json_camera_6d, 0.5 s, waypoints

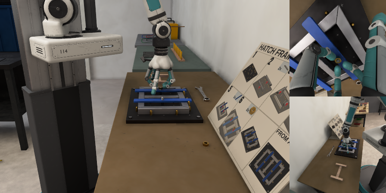R 72 -42 1091, 1 94 34, 100 0 -1, 26, tips 0 -21 133, 110 -36 132, 13 17 133, -12 17 133, -109 -36 132. Base. Camera 1255, -1 -94 -34
{"arm": {"position": [0.072, -0.042, 1.091], "rotation": [0.008, -0.338, 0.941, 1.000, -0.003, -0.010], "gripper": 0.026, "thumb": [0.000, -0.021, 0.133], "index": [0.110, -0.036, 0.132], "middle": [0.013, 0.017, 0.133], "ring": [-0.012, 0.017, 0.133], "little": [-0.109, -0.036, 0.132]}, "base": [0.000, 0.000, 0.000]}

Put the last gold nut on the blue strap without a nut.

{"arm": {"position": [0.090, -0.060, 1.017], "rotation": [0.020, -0.339, 0.941, 1.000, 0.000, -0.022], "gripper": 0.026, "thumb": [0.000, -0.021, 0.133], "index": [0.113, -0.036, 0.128], "middle": [0.012, 0.016, 0.133], "ring": [-0.012, 0.016, 0.133], "little": [-0.113, -0.037, 0.128]}, "base": [0.000, 0.000, 0.000]}
